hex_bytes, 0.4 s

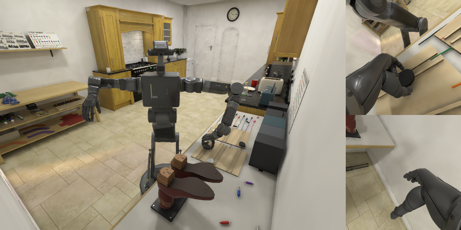R -501 452 918, 0 100 0, -3 0 -100, 96, tips 15 -12 123, 21 106 124, 4 106 125, -13 107 122, -28 104 102. L 261 752 993, -1 100 0, 82 1 -57, 35, tips 15 -12 124, 15 -81 125, 6 -43 74, -10 -40 66, -21 -39 60. Base. Camera 778, 0 44 90, 100 0 0

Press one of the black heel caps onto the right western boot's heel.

7FF7FC7FF800800800000800800800800800800800800800800800800800800800800800800800800800C718007A18007FF867800800800800800800800800800800800800800
